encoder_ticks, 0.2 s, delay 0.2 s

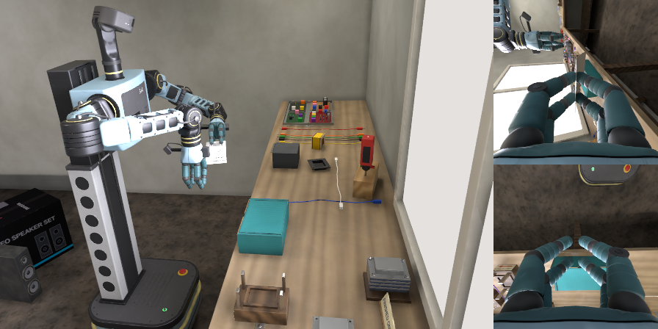R joints 111 67 -110 123 96 -85 -35, 398 -249 192, 0 0 -100, 1 100 0, 8, tips 18 -12 131, 19 12 131, -19 12 131, -19 -11 131. L joints 4 64 -27 127 -57 36 109, 383 71 198, 20 -95 -24, -5 23 -97, 0, tips 18 6 130, 19 -6 130, -19 -6 131, -19 5 130. Torso joints 651. Base. Camera 796 -1343 776, -19 89 -42, 98 18 -6
3306,2813,797,3449,3139,1082,1647,8,18,-12,131,19,12,131,-19,12,131,-19,-11,131,2095,2774,1742,3494,1396,2459,3290,0,18,6,130,19,-6,130,-19,-6,131,-19,5,130,651,0,0,2048

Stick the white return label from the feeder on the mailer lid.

3308,2814,798,3450,3140,1081,1647,8,19,-12,131,19,11,131,-19,12,131,-19,-12,131,2240,2674,1623,3450,1328,2573,3334,0,18,0,127,19,9,123,-19,10,123,-19,-9,123,650,0,0,2048
